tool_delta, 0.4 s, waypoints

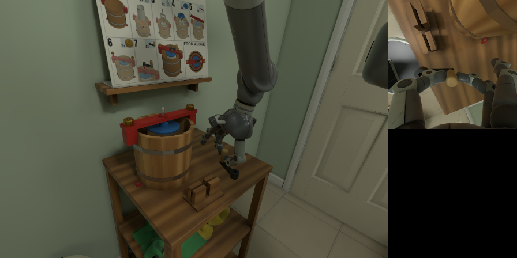R 117 352 544, -20 98 8, -36 -15 92, 17, tips 0 -23 157, 30 96 176, 0 17 159, -30 96 176. Base. Camera 438, 2 42 91, 100 -5 0

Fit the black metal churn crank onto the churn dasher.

R514481460490490564486t500508496i500500500m500488494r500500500 B501500500
